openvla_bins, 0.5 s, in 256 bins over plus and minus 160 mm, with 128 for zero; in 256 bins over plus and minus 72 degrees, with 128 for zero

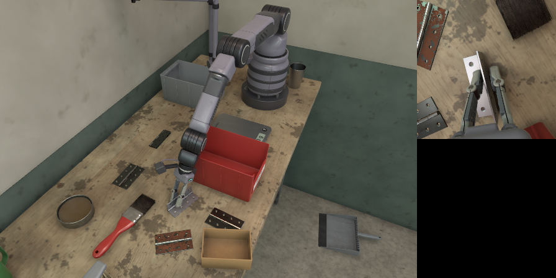R -96 181 913, -28 88 38, -71 -45 53, 11. Camera 763, 0 -75 -66

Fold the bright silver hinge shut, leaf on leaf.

131 127 123 147 115 143 1
